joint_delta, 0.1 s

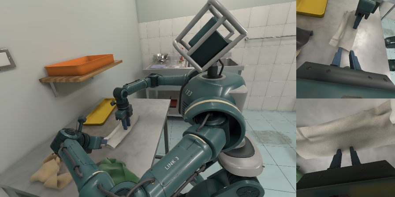R joints 88 12 -84 85 88 -94 80, 465 10 853, 0 1 -100, -12 -99 -1, 26. L joints 80 57 -75 87 127 -73 -66, 503 199 904, 0 -74 -67, -100 1 0, 24. Torso joints 271. Base. Camera 121 606 1330, 28 -86 -42, -96 -26 -10

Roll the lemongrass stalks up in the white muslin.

R510491509464506489473500 L500499500499500500500500 B500500500
